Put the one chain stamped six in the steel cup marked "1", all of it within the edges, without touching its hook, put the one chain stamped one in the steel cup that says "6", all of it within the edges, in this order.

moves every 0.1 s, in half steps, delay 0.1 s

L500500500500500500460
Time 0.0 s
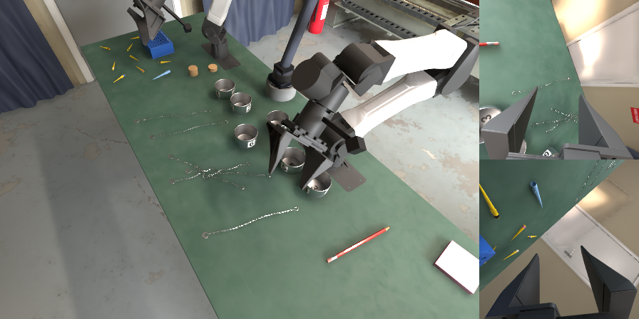C553 R424621469455541421561449439075 L522613324449569449415450516075

L485504503509496505460
L458510508523490513460
L429518524541482522473
L407524545558472529500
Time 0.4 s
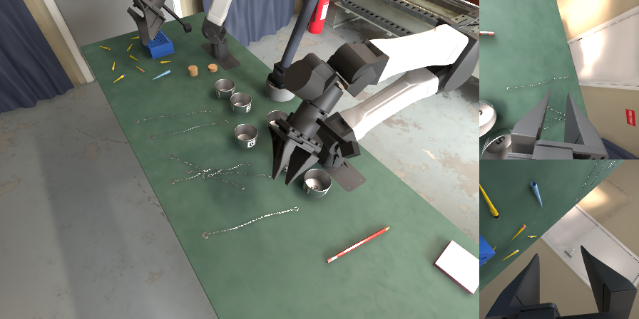C553 R424621469455541421561449439075 L516616326447572455418443503020

L391528560571460532500
L382530565581448529500
L381532563581440522500
L387536559579436515500
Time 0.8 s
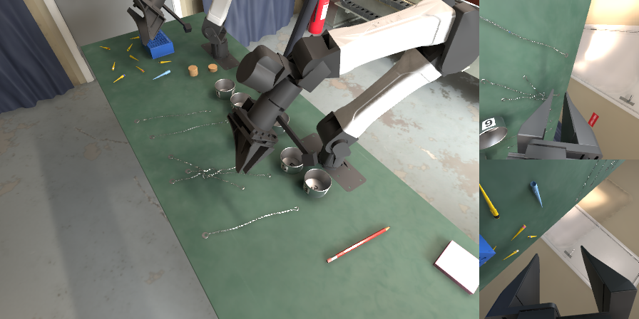C553 R424621469455541421561449439075 L497620335443578473435437457020

L393536557574434512500
L396534556572432508500
L399536553566434503500
L401544547558440499500
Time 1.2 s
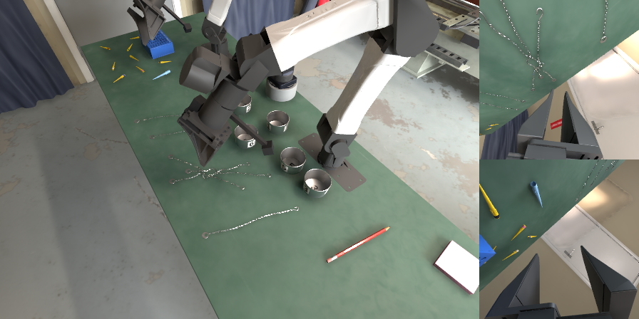C553 R424621469455541421561449439075 L477626346445583488469467411020

L409554543547452498500
L420562542537464498500
L434558537527474498500
L446550527520482497500
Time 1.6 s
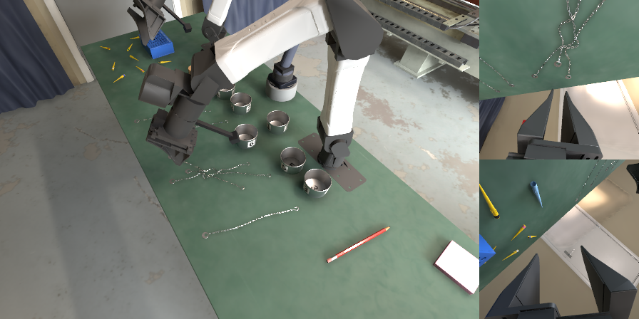C553 R424621469455541421561449439075 L459638354448586497500497400020

L465532516511488499500
L481516508506494499500
hold
hold
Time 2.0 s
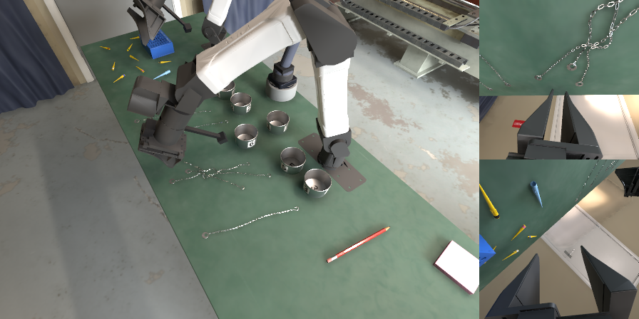C553 R424621469455541421561449439075 L455642356449586499506502400020

L492500504502502501500
L475496509499508504500
L453490515497516508500
L432494516496520512500
L421502518496524515500
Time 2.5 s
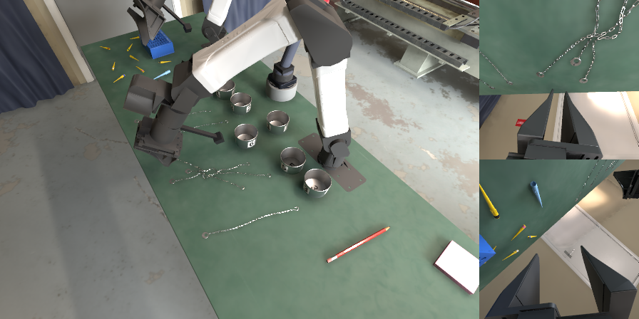C553 R424621469455541421561449439075 L450641357447585501499501400020

L431512518496522512500
L449518517497516508500
L471514511499508504500
L485508506500504503500
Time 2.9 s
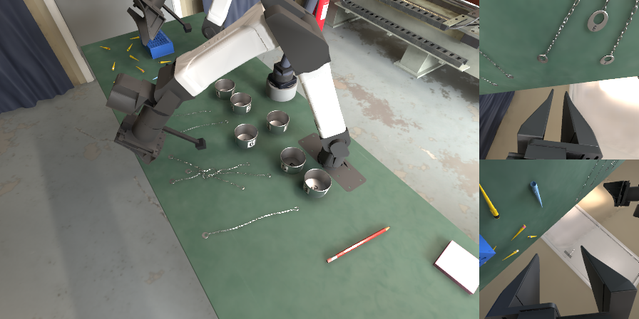C553 R424621469455541421561449439075 L439643360441581506488498401020

hold
hold
L520500497
L547500491500500500500
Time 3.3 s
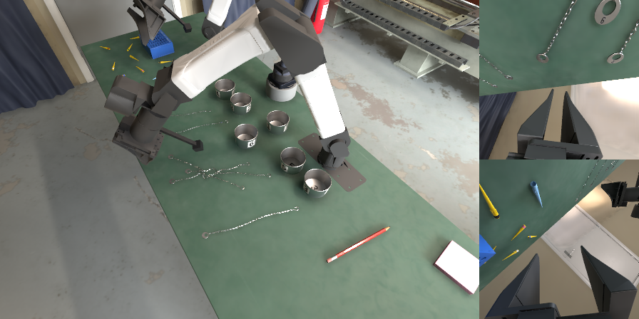C553 R424621469455541421561449439075 L439643359441580506488498401020

L587500486500498497500
L611498474501496496500
L622494470501496496500
L620494471500496497500
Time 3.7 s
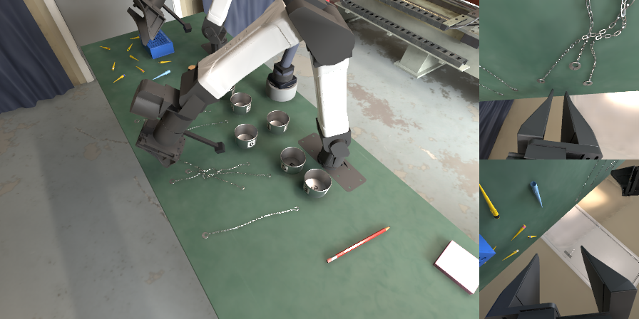C553 R424621469455541421561449439075 L458644355443582505490498401020

L603496481501496498500
L581500486
L546502493
L521502496500500500500
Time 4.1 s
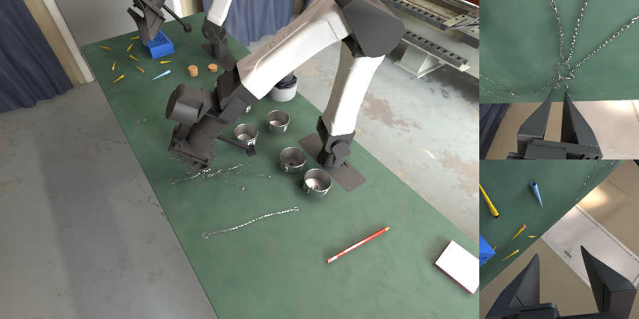C553 R424621469455541421561449439075 L472643353444583504492499400020

hold
L503498500500500500500
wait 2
L530492500499498494500
L559486502499498489500
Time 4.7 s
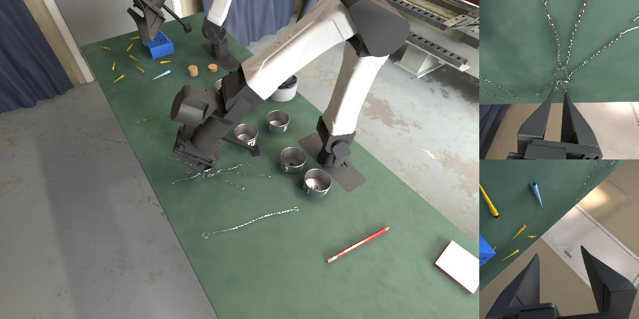C553 R424621469455541421561449439075 L474643353445583504492499400020

L592486502499496484500
L603492504499496482500
L597502501499496482500
L573510500499496484500
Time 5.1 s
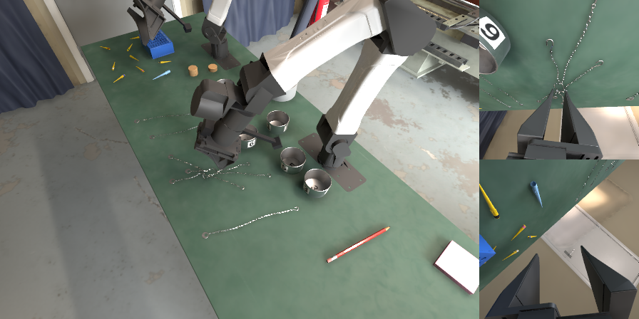C553 R424621469455541421561449439075 L490641353453588502494499400020

L543510500
L518506499
hold
hold
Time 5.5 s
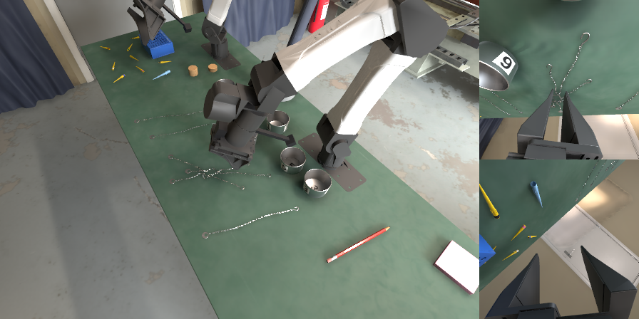C553 R424621469455541421561449439075 L497642354458591502495500400020

L502512494497500500500
L502522491497504500500
L502526491
L502526491498504499500
L501524496
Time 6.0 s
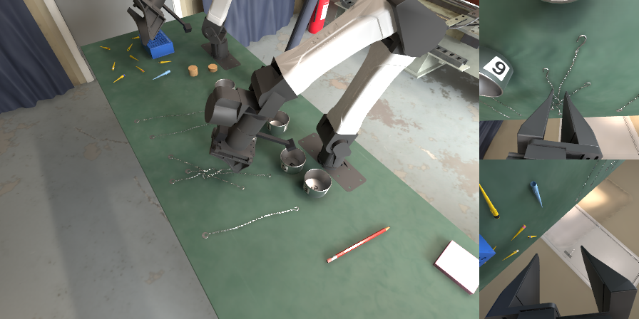C553 R424621469455541421561449439075 L497645353457590501493498400020

L501524498500502500496
L503520500
L504518498497500500495
L504522498
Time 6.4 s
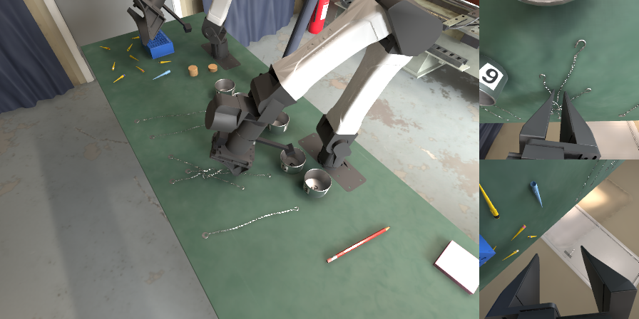C553 R424621469455541421561449439075 L497648353457590502492499400013

L505524496498500499496
L504522495
hold
L504520498
L504518498
hold
L505518496497500498503
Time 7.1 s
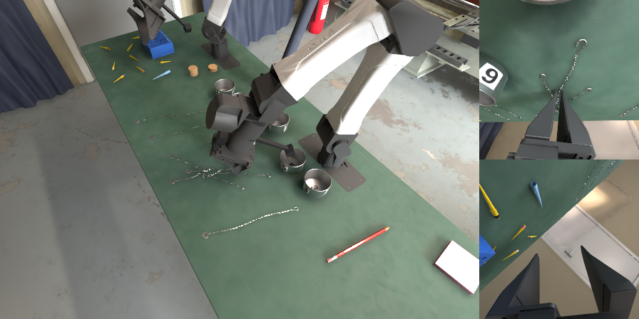C553 R424621469455541421561449439075 L497648353456590502492498400008

L505518496497500498503
L505518496500500497496
L504518498500500497500
hold
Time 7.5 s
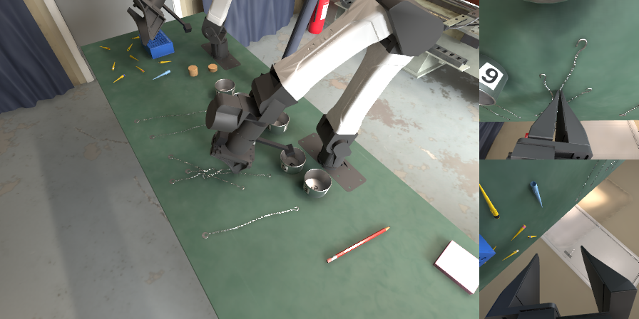C553 R424621469455541421561449439075 L497648353456590502492499400003

hold
L502504497498500499500
L498490496497502500500
L495466494498504503497
L488438496500506507500
L480416497500506513505
L480410500500506513500
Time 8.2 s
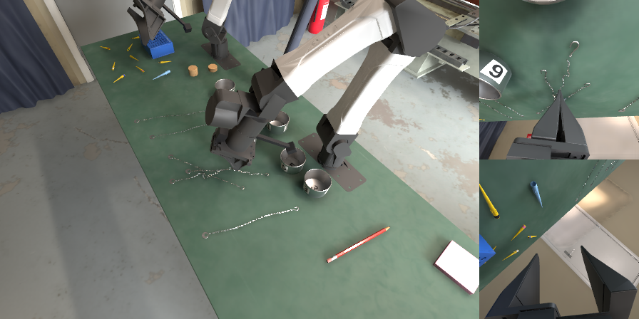C553 R424621469455541421561449439075 L496641353455589504489498401000

L484416501500508510497
L487426500501506508500
L489440501501506508506
L492454501
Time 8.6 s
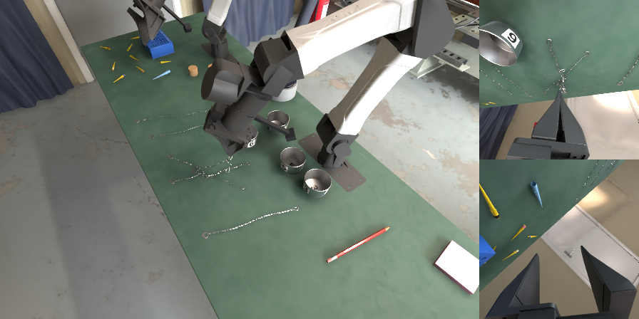C553 R424621469455541421561449439075 L493628353450586506485498401000

L494472501
hold
hold
hold
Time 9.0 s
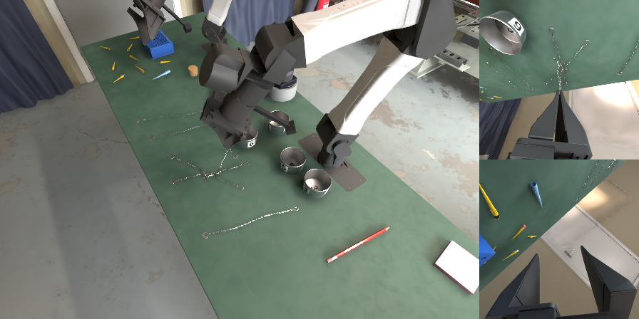C553 R424621469455541421561449439075 L492622353448585506484497401002

hold
hold
hold
hold
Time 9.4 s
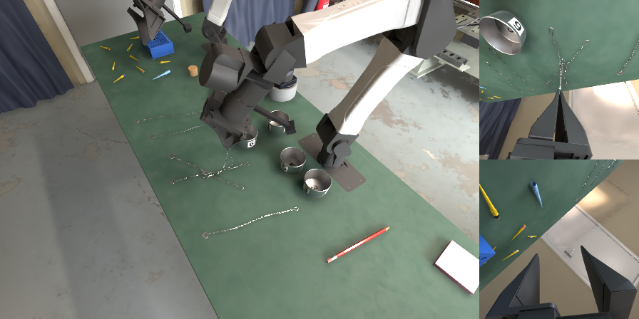C553 R424621469455541421561449439075 L492622353448585506484497401002

hold
hold
hold
hold
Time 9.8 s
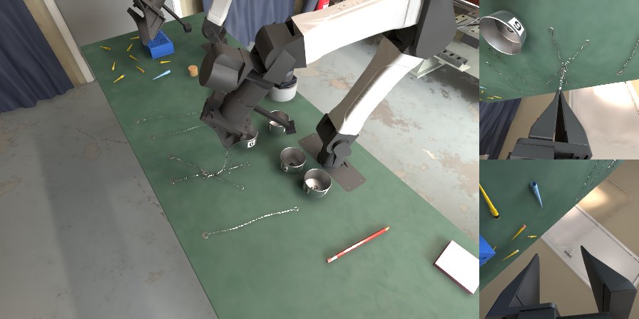C553 R424621469455541421561449439075 L492622353448585506484497401002

hold
hold
hold
hold
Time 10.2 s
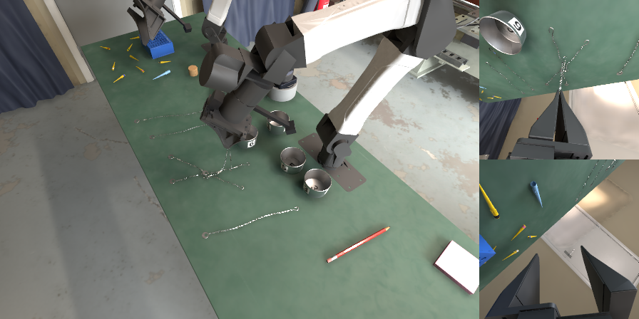C553 R424621469455541421561449439075 L492622353448585506484497401002

hold
hold
hold
hold
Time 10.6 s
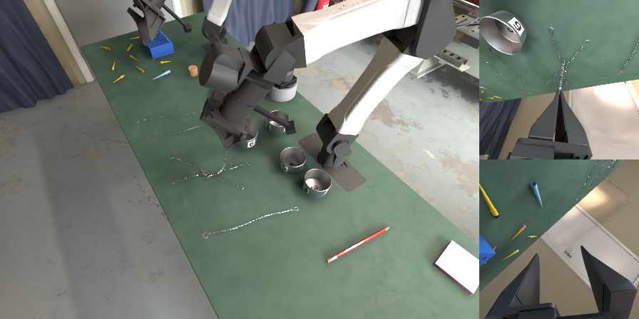C553 R424621469455541421561449439075 L492622353448585506484497401002

hold
hold
hold
hold
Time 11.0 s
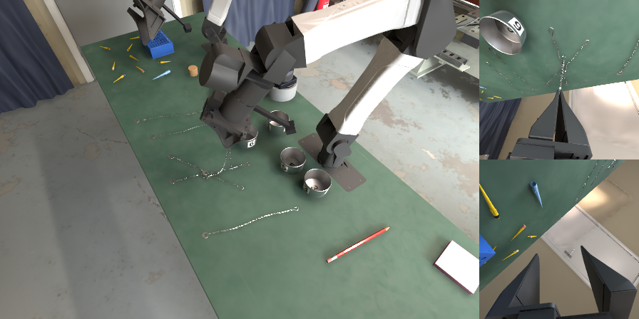C553 R424621469455541421561449439075 L492622353448585506484497401002

hold
hold
hold
hold
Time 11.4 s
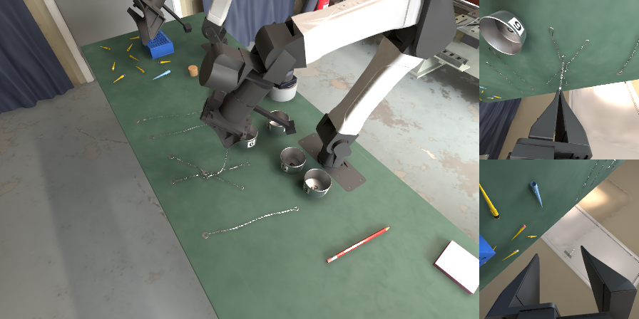C553 R424621469455541421561449439075 L492622353448585506484497401002

hold
hold
hold
hold
